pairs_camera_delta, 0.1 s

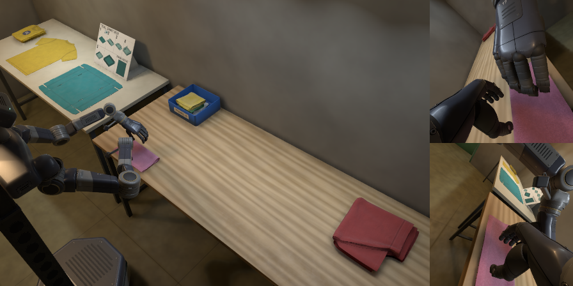R -472 60 2037, 15 59 80, -51 -64 57, 57, tips 15 11 124, 21 82 125, 4 83 125, -12 83 121, -28 85 109. L -434 -18 2117, 19 64 74, -90 -19 40, 57, tips 15 -10 124, 21 -82 125, 4 -83 125, -13 -83 122, -28 -85 110. Base. Camera 2305, -6 -72 -69

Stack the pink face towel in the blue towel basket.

R: position x=-4 y=+0 z=+12 rotation rx=-0.5 ry=-2.8 rz=-5.8 grip=-1 thumb thumb_x=+0 thumb_y=+0 thumb_z=+0 index index_x=+0 index_y=+0 index_z=+0 middle middle_x=+0 middle_y=+0 middle_z=+0 ring ring_x=+0 ring_y=+0 ring_z=+0 little little_x=+0 little_y=-1 little_z=+0 | L: position x=+4 y=+10 z=+0 rotation rx=+1.7 ry=+3.2 rz=+3.7 grip=+1 thumb thumb_x=+0 thumb_y=+0 thumb_z=+0 index index_x=+0 index_y=+0 index_z=+0 middle middle_x=+0 middle_y=+1 middle_z=+0 ring ring_x=+0 ring_y=+0 ring_z=+0 little little_x=+0 little_y=+1 little_z=+0 | base forward=+0 left=+0 turn_left=+0.0
